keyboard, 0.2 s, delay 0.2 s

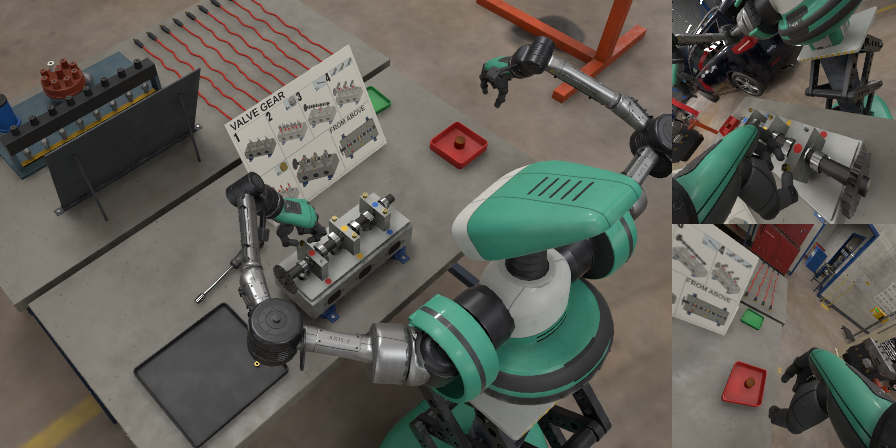R 363 1154 1271, 0 100 0, -43 0 90, 23, tips 15 21 125, 15 73 125, 6 44 74, -10 40 66, -21 39 59. L -97 1250 898, 0 100 0, -98 0 -18, 8, tips 19 -30 107, 18 -63 108, 7 -44 66, -10 -42 58, -22 -40 52. Base. Camera 1404, -1 80 61, 100 2 0

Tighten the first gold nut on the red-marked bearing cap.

R> x1 L> q21 x1 middle 0 0 1 ring 0 -1 3 little 0 1 3
